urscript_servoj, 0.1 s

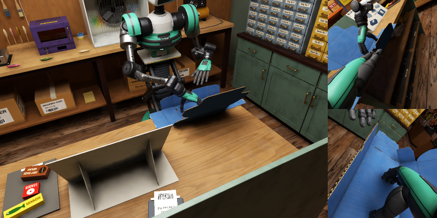R joints 57 16 -38 64 68 -78 -56, 588 -54 816, 1 1 -100, 17 99 1, 83, tips 16 -3 124, 21 95 125, 4 95 124, -13 97 122, -28 97 106. L joints -2 18 -3 137 42 -81 -23, 387 123 848, 11 -12 -99, -68 72 -16, 30, tips 56 -104 74, 27 -144 97, 4 -153 102, -18 -145 98, -40 -123 85. Torso joints 230. Base. Camera 1532 -554 1584, -77 28 -58, 38 92 -6
servoj([0.9974, 0.2753, -0.6633, 1.1257, 1.1955, -1.3547, -0.9768]) # right
rq_move(34) # right
set_thumb([0.016, -0.003, 0.124]) # right
set_index([0.021, 0.095, 0.125]) # right
set_middle([0.004, 0.095, 0.124]) # right
set_ring([-0.013, 0.097, 0.122]) # right
set_little([-0.028, 0.097, 0.106]) # right
servoj([-0.0386, 0.3228, -0.0514, 2.3832, 0.7244, -1.4172, -0.4092]) # left
rq_move(176) # left
set_thumb([0.056, -0.104, 0.074]) # left
set_index([0.027, -0.144, 0.097]) # left
set_middle([0.004, -0.153, 0.102]) # left
set_ring([-0.018, -0.145, 0.098]) # left
set_little([-0.040, -0.123, 0.085]) # left
set_torso([0.230])
set_base([0.000, 0.000, 0.0000])

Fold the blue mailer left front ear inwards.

servoj([0.9911, 0.2664, -0.6723, 1.0886, 1.1913, -1.3468, -0.9987]) # right
rq_move(39) # right
set_thumb([0.015, -0.001, 0.124]) # right
set_index([0.022, 0.095, 0.125]) # right
set_middle([0.004, 0.096, 0.125]) # right
servoj([-0.0301, 0.3671, 0.1017, 2.3904, 0.8618, -1.4759, -0.4370]) # left
set_middle([0.004, -0.154, 0.102]) # left
set_ring([-0.018, -0.145, 0.097]) # left
set_base([0.000, 0.000, 0.0001])
